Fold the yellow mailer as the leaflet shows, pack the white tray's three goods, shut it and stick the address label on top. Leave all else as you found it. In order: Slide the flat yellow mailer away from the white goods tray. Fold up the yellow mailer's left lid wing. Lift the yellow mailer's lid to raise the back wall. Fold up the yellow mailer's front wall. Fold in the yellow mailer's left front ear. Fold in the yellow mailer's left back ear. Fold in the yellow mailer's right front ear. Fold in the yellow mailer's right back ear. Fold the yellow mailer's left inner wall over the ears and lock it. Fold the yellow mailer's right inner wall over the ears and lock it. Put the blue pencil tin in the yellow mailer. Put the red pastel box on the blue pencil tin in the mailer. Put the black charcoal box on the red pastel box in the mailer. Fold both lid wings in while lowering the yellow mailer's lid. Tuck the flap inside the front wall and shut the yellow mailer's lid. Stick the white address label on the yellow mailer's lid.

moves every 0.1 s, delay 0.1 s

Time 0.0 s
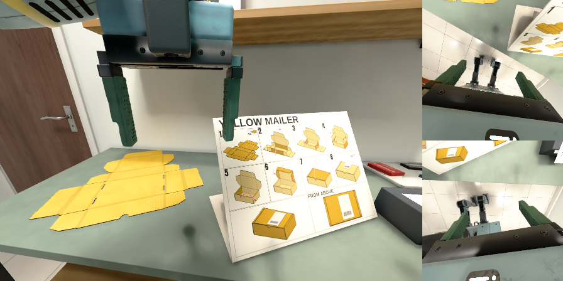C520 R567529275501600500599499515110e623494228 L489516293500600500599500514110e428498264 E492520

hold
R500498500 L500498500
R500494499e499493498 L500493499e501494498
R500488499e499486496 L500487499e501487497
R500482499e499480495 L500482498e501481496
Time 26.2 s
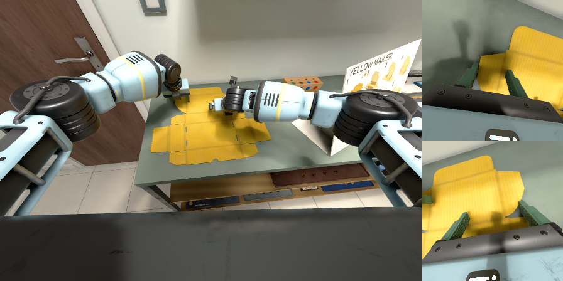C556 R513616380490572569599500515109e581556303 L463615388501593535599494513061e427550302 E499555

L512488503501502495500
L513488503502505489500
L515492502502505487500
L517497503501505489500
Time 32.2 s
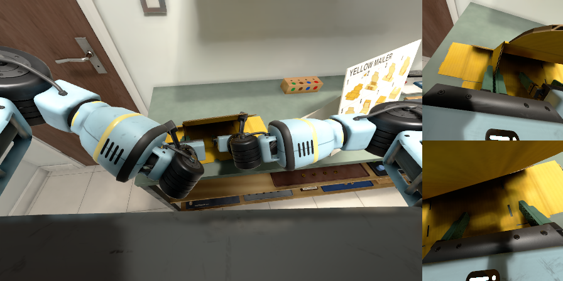C556 R516616336492567574599498513110e595559297 L477601322487557581599501515003e418537301 E499555

hold
L504511497497500498500
L505518494497497498500
L505522492497496499500
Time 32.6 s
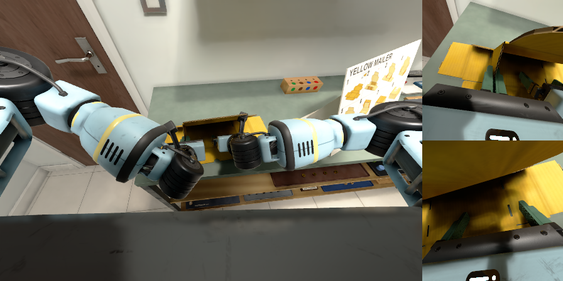C556 R516616336492567574599498513110e595559297 L477603321486556581599501517003e421540302 E499555

L505521492496496499500e512516502
L504515494
L502506498
L500490506495500501500
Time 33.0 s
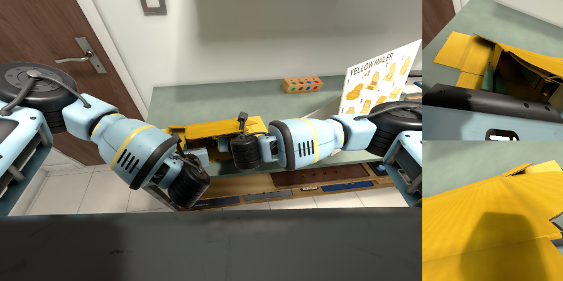C556 R516616336491567574599498513110e595559297 L478608318483557581598499521003e423544302 E499555

L498473515494500500500e485476496
L497464523492499499500e476468494
L496463527492500498500e475470491
L495466531491500498500e476475490
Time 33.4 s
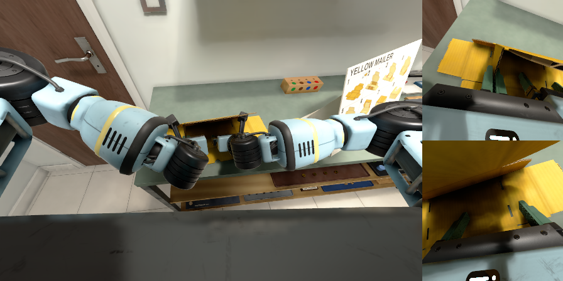C556 R516616336491567574599499513110e596559297 L477597324484567572598500522003e413533299 E499555

L494469535491500498500e478479490
L493475537491500497500e482485491
L492478539492500497500e489491494
L491484542493500497500e495497497
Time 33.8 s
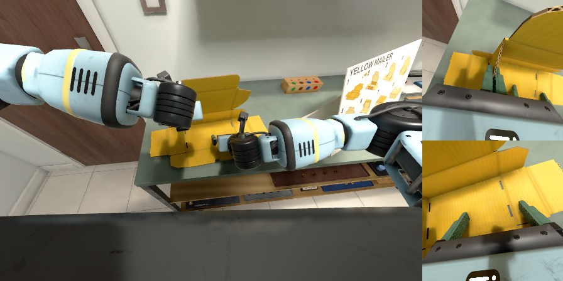C556 R516616336491567574599499513110e595559297 L474586338487580559598501521003e406526296 E499555

L490491543493500497500e500501500
L490493545494499498500e505500502
L490499542494499498500e509506505
L493498528497498499500e506504503
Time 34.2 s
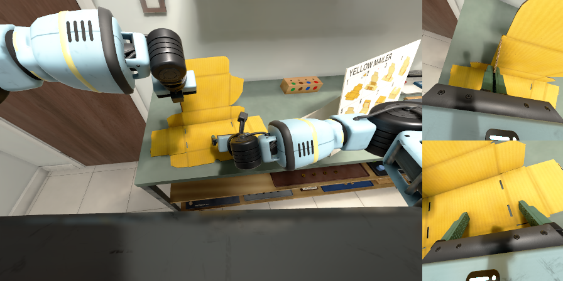C556 R516616336491567574599498513110e595559297 L470583355491588546598500520003e407528296 E499555

Le503499501
L497498505
hold
L497500504501499501540
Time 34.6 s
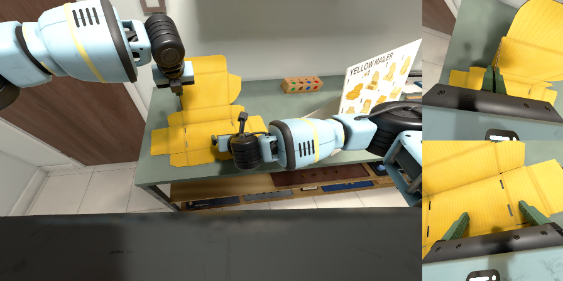C556 R516616336491567574599499513110e595559297 L470582359492590543598499520003e408528297 E499555

L497500504501498501540
L499501502502498501540
L501504501501499501538
L501503501
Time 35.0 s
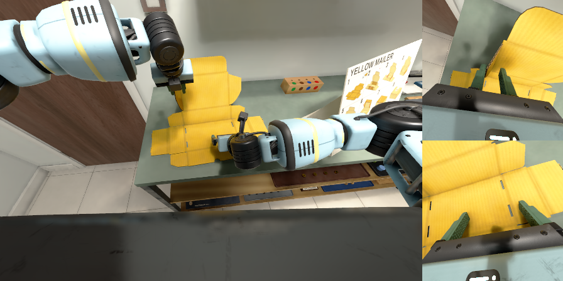C556 R516616336492567574599498513110e595559297 L469582360491589544598500521044e408528297 E499555

L500503501500500500500
hold
hold
R502517499493501501500 L502502499499501501500
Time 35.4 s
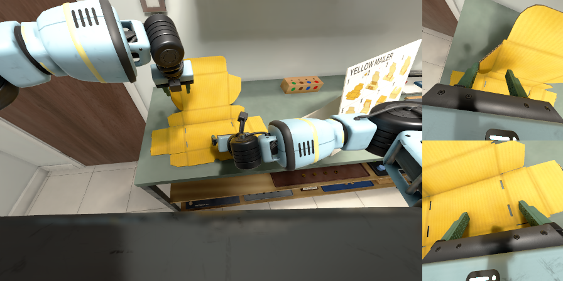C556 R516616336492567574599498513110e595559297 L469582360491589544598499521060e408528297 E499555

R503504500486500500500 L507502481497508502500
R503491502478498498500 L511503462496516504500e488493494
R502485508476498498500 L512505458495522505500
R500485513476497498500 L513508462494524505500
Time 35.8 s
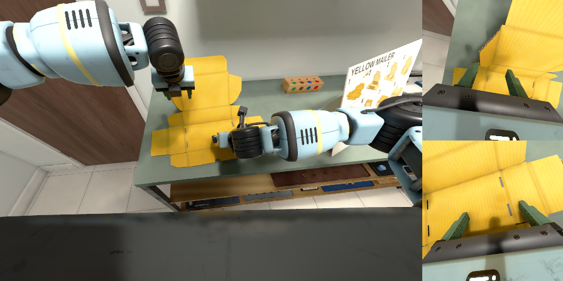C556 R517614336493581558599498514110e596551297 L472583348494591542600504505060e404526294 E499555

R500493515476497497500 L512513470493525505500
R501494517476497496500 L512514476493525506500
R501495516476497496500e478490509 L512514477492525506500
R501497515477498497500 L512513477493525506500e503503502
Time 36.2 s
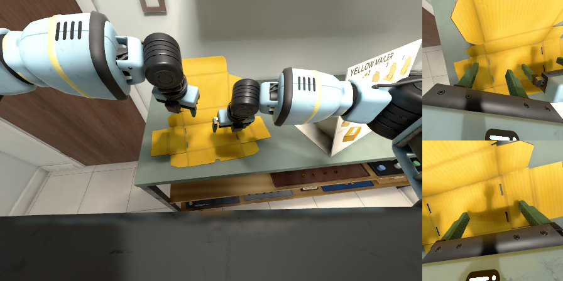C556 R518610343497597526598499518110e589546301 L477588336500594534594511468060e404528294 E499555

R501509511481498497500 L511513478493525505500e504502502
R501521507487498498500 L511514478493524505500e507502503
R501525504493499499500 L511515477493524506500
R501521502 L511514477493525506500
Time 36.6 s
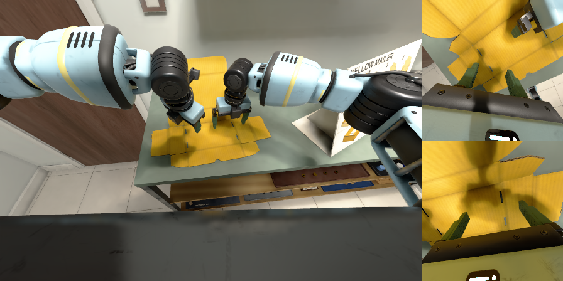C556 R518615347500600501598500521110e580549303 L482594326503597523574513434060e407529296 E499555

R500517499 L510513477494525506500
R500515499 L510513478494525505500
R500515499 L510517479493525505500
R500515499 L509521481493523506500
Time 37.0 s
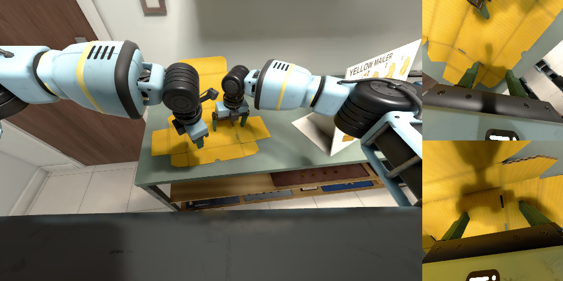C556 R518618348501600501598498521110e579551304 L487599317502599513543511411060e411533299 E499555

L507527486495517504500e514511505
L505532492497511502500
L501531498
L500527500
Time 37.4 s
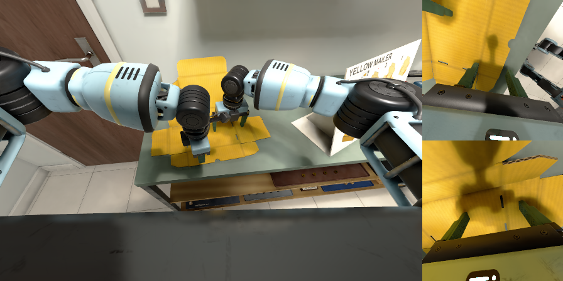C556 R518618348501600501598498521110e579551304 L489611311499600507521507403060e416539300 E499555

L500519502500500500500
L500513502
L500507502
hold
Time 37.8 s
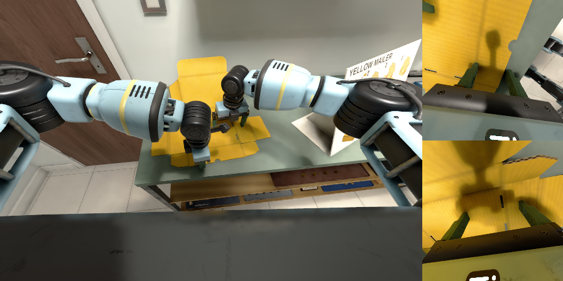C556 R518618348501600501598498521110e579551304 L489618311499600507521507402060e416542301 E499555

hold
R500517499 L500503506500501500500
R500518499 L500502510
R500519499 L500502510
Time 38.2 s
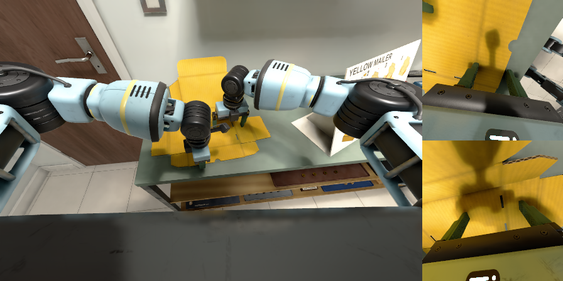C556 R518618348501600501598498521110e579551304 L489618311499600506520506402061e416542301 E499555

L500502507501500500500
hold
hold
L499497506500500500500
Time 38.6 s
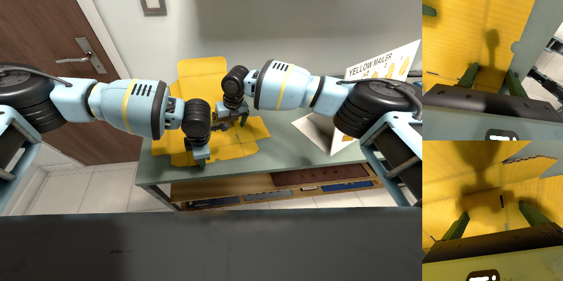C556 R518618348501600501598498521110e579551304 L489618312499600506519506402061e416543301 E499555

L499493508498500500500
L499488509496499499500
L499485511494499498500
L499484513493499498500
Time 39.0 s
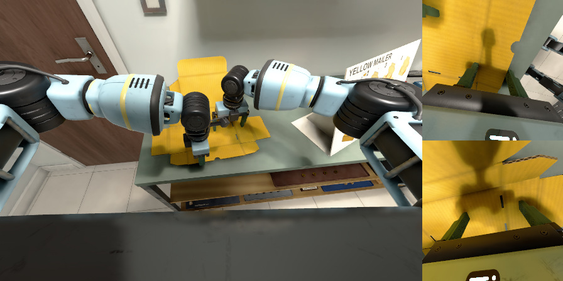C556 R518618349501600502598498521110e579551304 L489614314500600498519498402062e415542301 E499555

L499485514493499498500e499494500
L499491512496499498500e499494500
L500497507500499499500e500497500
L502504498506499501500
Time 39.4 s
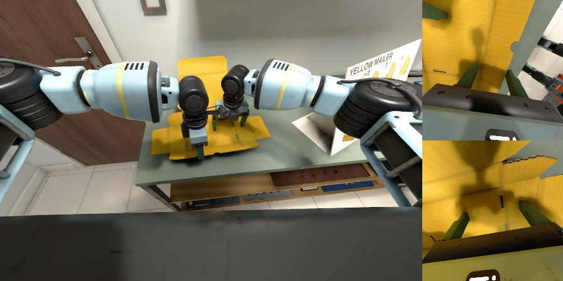C556 R518618348501600502598498520110e579551304 L488610315502600491519491402061e415540300 E499555

L504511491511499502500
L504516491511500502500
L502518493508500501500
L501513497505500501500
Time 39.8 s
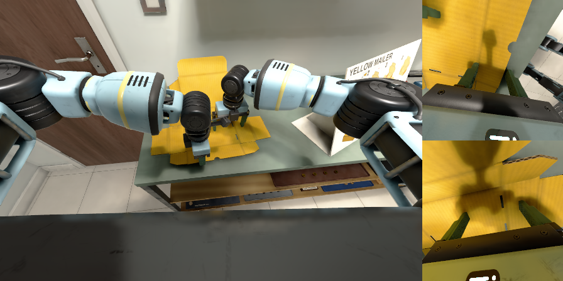C556 R518618348501600501598498520110e579551304 L490616311499600505519505402060e416541301 E499555

L500505501
L500501502500500500500
hold
hold
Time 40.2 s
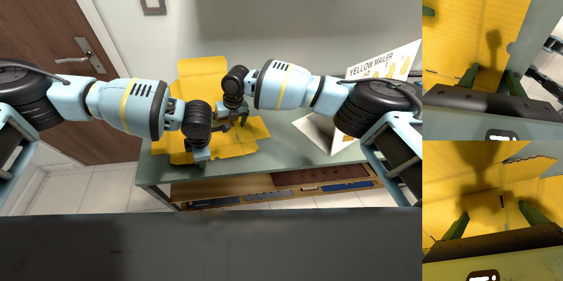C556 R518618348501600501598498520110e579551304 L490617311499600507519507402060e417541301 E499555

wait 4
L498502507
L496500512
L497494512501501500500
L498487510503501501500
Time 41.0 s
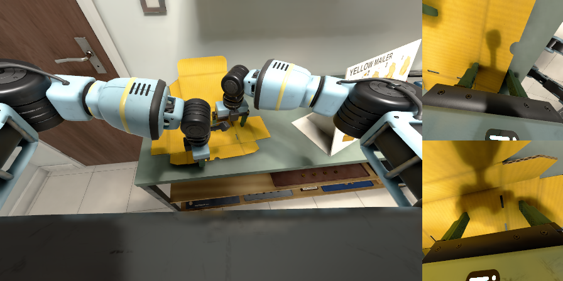C556 R518618348501600501598498520110e579551304 L489617313499600507519507402061e416541300 E499555

L498483512510500502500e500482499
L497482514516499503500e502478499
L498482515518500503500
L497483517516500503500
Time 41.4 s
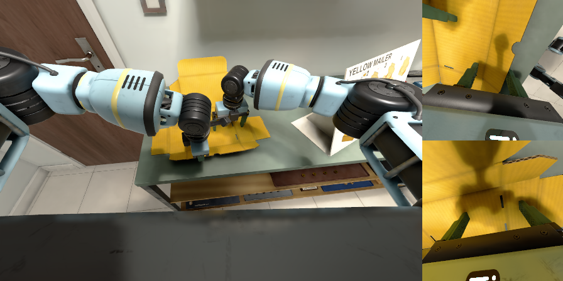C556 R518618349501600502598498520110e579551304 L488610317496597523518523404062e417534301 E499555

L496486524
L494490530500500500500
L493498533492500499500
L494506533486499498500
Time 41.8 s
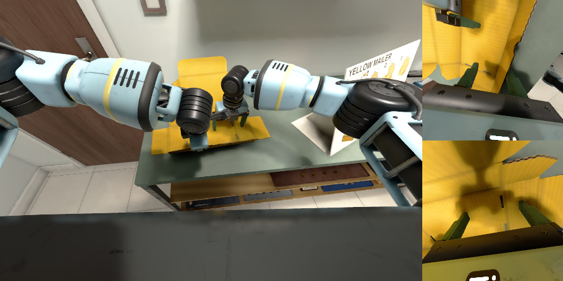C556 R518618349501600502598498520110e579551304 L486604325495595530517530406061e415532300 E499555

L494515532483499497500
L495520527484500497500
L497516517490500498500
L499507505
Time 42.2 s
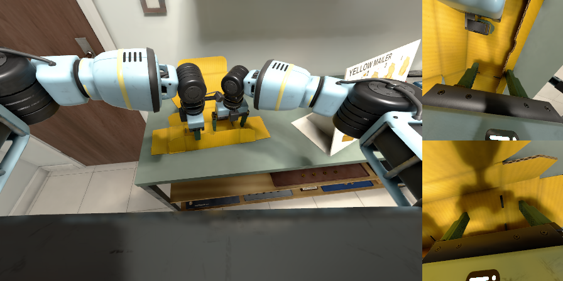C556 R518618349501600502598498520110e579551304 L485608336499600507519507402060e417539301 E499555

L501495491502500501500e497490499
L504488480505500501500
L506487472504500501500
L506487469
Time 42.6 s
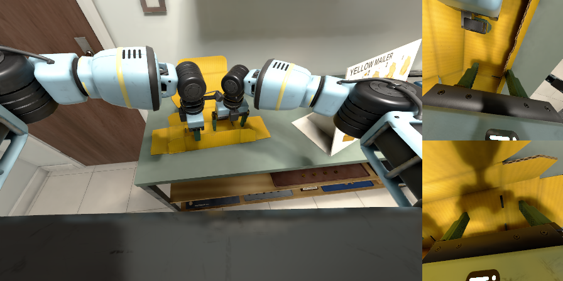C556 R518618348501600502598498520110e579550304 L486605330499600510519510402060e415533300 E499555

L506486469
L506484473e500487498
L504490485e502490499
L502497496
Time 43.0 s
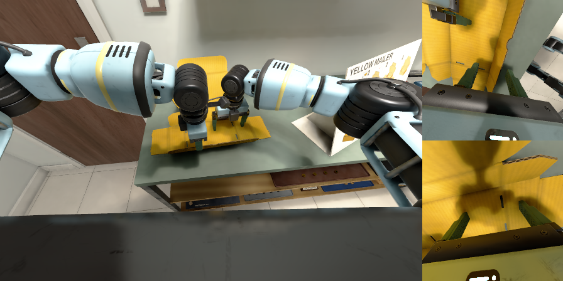C556 R518618348501600501598498520110e579551304 L488598317498599511519511402060e414529299 E499555

L500502501
hold
L499501501500498500540
L492501497499486499540
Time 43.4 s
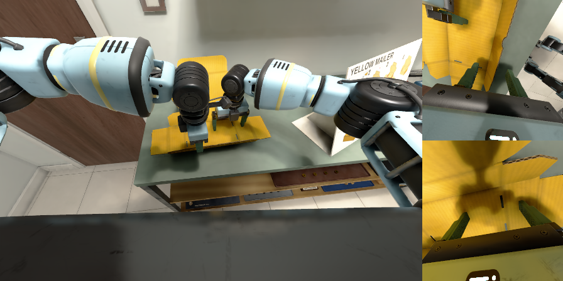C556 R518617348501600501598498520110e579550304 L488598316498599510519510402060e414528299 E499555

L484501494499473498540
L481500492498467498532
L481500491498466498500e482495493
L481500490498466498500
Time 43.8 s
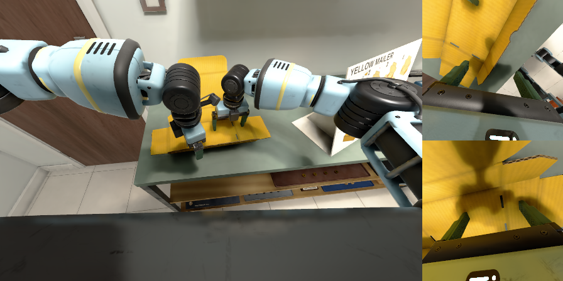C556 R518617348501600501598498520110e579550304 L482597312497600508555508417110e407528296 E499555

L481500491498467498500
L481501491498467498500
L481500491498466498500
L481500491498466498500e482498490
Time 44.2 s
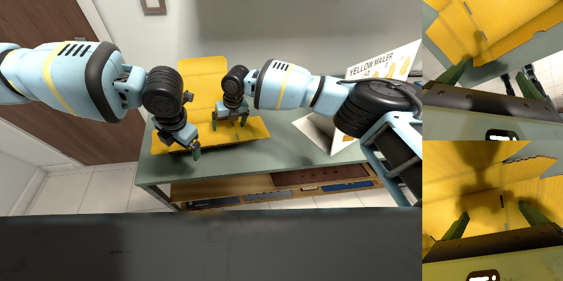C556 R518618348501600501598498520110e579551304 L473597308497600504589504454110e399528293 E499555

L481501491498466498500e479496488
L480503491498467498500
L479507493498469498500
L477520497499479499500
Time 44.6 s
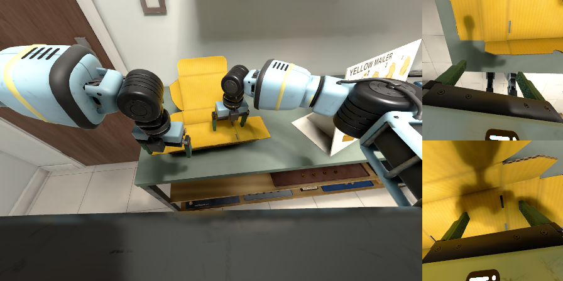C556 R518618348501600502598498520110e579551304 L465598303499600501600501502110e390529288 E499555

L476530502499489500500
L476536506499495500500
L476534510e485515490
L479519517
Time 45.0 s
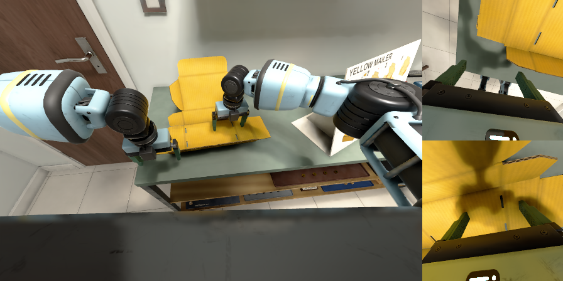C556 R518618348501600501598498520110e579551304 L454611304500600500598500519110e382536283 E499555

L485501525
L496490530
L507488530
L518489527
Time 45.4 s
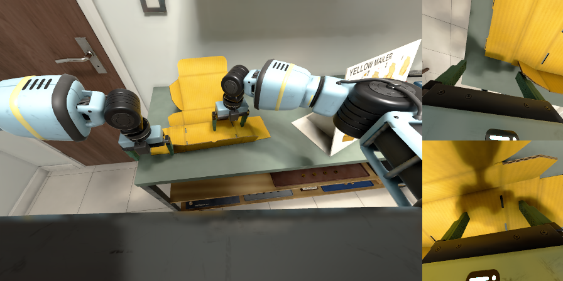C556 R518618348501600502598498520110e579551304 L450611313500600500598500518110e383535284 E499555

L524492522
L529497517e527496518
L531503512e527498517
L531508503
